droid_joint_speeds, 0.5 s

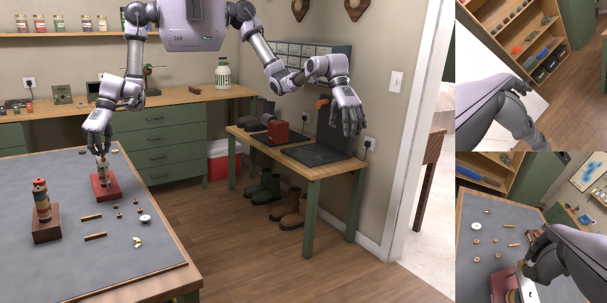R joints 3 8 109 -11 -81 31, 476 -359 190, -1 0 -100, 86 -51 0, 12, tips 14 31 124, 21 56 124, 5 61 124, -12 41 58, -27 38 54. L joints 24 25 91 25 -78 0, 592 425 254, 0 0 -100, -100 0 0, 96, tips 15 12 123, 26 -105 124, 5 -106 125, -16 -106 122, -40 -102 103. Torso joints 754. Base. Camera 1568 -179 584, -91 20 -36, 21 98 0

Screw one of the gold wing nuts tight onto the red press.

[0.00, 0.84, -0.06, 2.04, 0.20, -1.85, 0.79, 0.000, 0.000, 0.000, 0.000, 0.004, 0.001, 0.000, 0.000, 0.000, 0.000, -0.002, 0.010, 0.000, 0.000, 0.006, 0.00, 0.00, 0.00, 0.00, 0.00, 0.00, 0.00, 0.000, 0.000, 0.000, 0.000, 0.000, 0.000, 0.000, 0.000, 0.000, 0.000, 0.000, 0.000, 0.000, 0.000, 0.000, 0.000, 0.000, 0.000, 0.000]
